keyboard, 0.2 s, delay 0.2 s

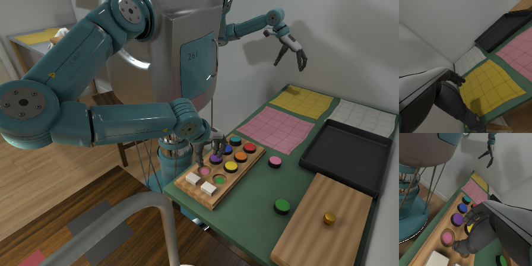R 26 481 516, -1 100 -1, 71 1 70, 51, tips 15 14 125, 21 80 125, 4 80 125. L 408 408 1052, 0 100 0, -84 0 54, 96, tips 15 12 123, 21 -106 124, 4 -106 125. Base. Camera 552, 0 60 80, 100 1 0

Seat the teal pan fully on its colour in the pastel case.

R> d20 w24 e8
